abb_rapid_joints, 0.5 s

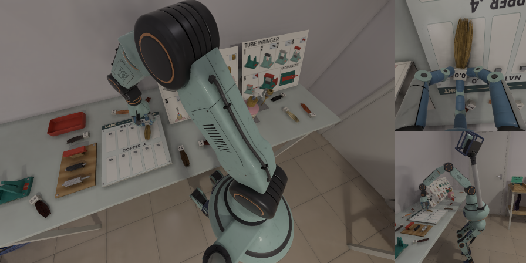R joints -11 27 93 -3 51 -20, 496 101 41, -1 0 -100, 84 54 -1, 21, tips 0 -20 146, 16 12 145, -13 7 143. Torso joints 215. Base. Camera 27 165 598, 39 -34 -86, -66 -75 0
MoveAbsJ [-11.2,26.9,93.2,-2.6,50.5,-19.8], vmax, fine, tool0;
g_MoveTo 20.6;
Set_thumb [0.0,-20.3,145.5];
Set_index [16.0,12.1,145.5];
Set_middle [-12.7,7.0,142.6];
Set_torso [215.3];
Set_base [0.0,0.0,0.0];

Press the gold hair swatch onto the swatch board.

MoveAbsJ [-11.7,29.7,84.7,-0.2,59.5,-26.9], vmax, fine, tool0;
g_MoveTo 5.6;
Set_thumb [0.0,-4.5,138.7];
Set_index [0.1,-4.0,135.5];
Set_middle [-1.0,1.0,137.0];
